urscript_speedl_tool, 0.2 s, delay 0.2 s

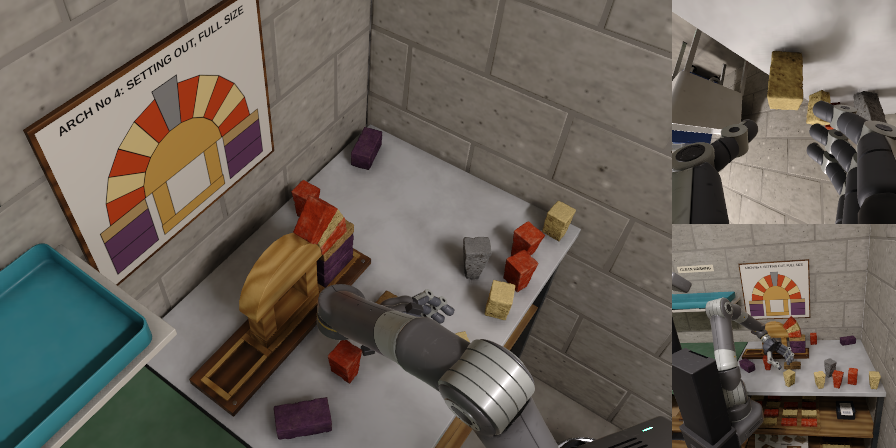R 217 1235 718, 77 61 18, -22 0 97, 64, tips 0 -45 175, 30 43 178, 0 43 178, -30 43 178. Base. Camera 1376, 0 77 64, 100 1 0

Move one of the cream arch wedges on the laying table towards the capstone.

speedl(in_tool([0.018, 0.001, 0.033, 0.00, 0.00, 0.00]), a=5)
rq_move(145)
set_thumb([0.000, 0.000, 0.000])
set_index([0.000, 0.000, 0.000])
set_middle([0.000, 0.000, 0.000])
set_ring([0.000, 0.000, 0.000])
set_base([0.000, 0.000, 0.00])
